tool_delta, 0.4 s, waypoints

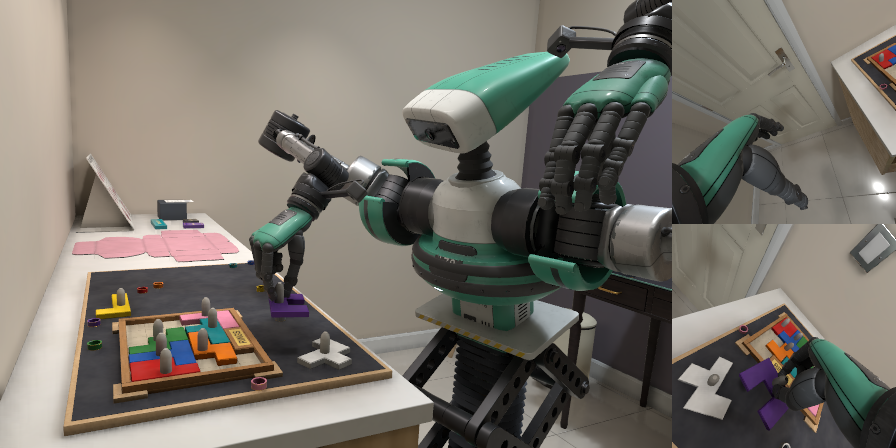R -84 241 789, 0 100 0, -76 1 -65, 3, tips 15 33 124, 16 58 125, 7 45 63, -10 42 56, -22 42 51. L 245 40 491, 0 100 0, 77 0 63, 96, tips 15 12 123, 21 -106 124, 4 -106 125, -13 -107 122, -28 -104 102. Base. Camera 348, 1 16 99, 100 -4 0

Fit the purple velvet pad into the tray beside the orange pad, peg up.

R514535501499500428497t501511496i501489496m500500500r500502499l501500500 L500500500500500500500 B500500500
